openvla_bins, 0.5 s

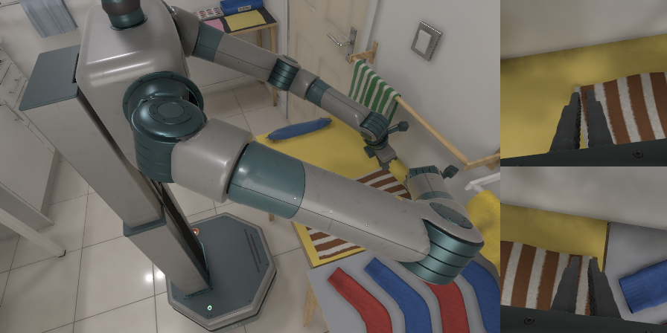R 569 152 896, 49 45 75, 29 72 -63, 14. L 501 -5 1033, 49 45 74, 28 73 -63, 9. Base. Camera 1641, -9 -63 -77

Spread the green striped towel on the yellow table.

96 103 123 140 128 102 18 87 99 127 126 157 131 18 128 128 128
